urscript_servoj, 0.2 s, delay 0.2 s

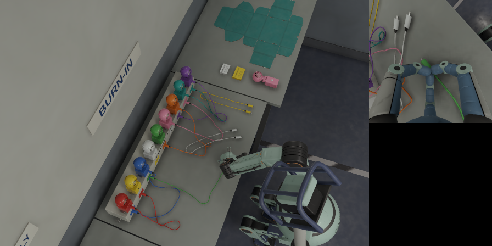R joints -12 -2 129 -55 51 -56, 380 -80 12, 18 -58 -80, -23 76 -60, 2, tips 0 -8 130, 9 4 133, -9 3 133. Torso joints 53. Base. Camera 211 709 1868, 22 -42 -88, -92 -40 -4
servoj([-0.2023, -0.0408, 2.2478, -0.9597, 0.8927, -0.9730])
rq_move(251)
set_thumb([0.000, -0.008, 0.130])
set_index([0.009, 0.004, 0.133])
set_middle([-0.009, 0.003, 0.133])
set_torso([0.053])
set_base([0.000, 0.000, 0.0000])

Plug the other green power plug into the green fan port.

servoj([-0.2058, -0.0834, 2.2219, -0.9167, 0.9356, -1.0412])
rq_move(255)
set_thumb([0.000, -0.004, 0.128])
set_index([-0.001, -0.001, 0.126])
set_middle([0.001, -0.001, 0.126])
set_base([0.000, 0.000, -0.0002])
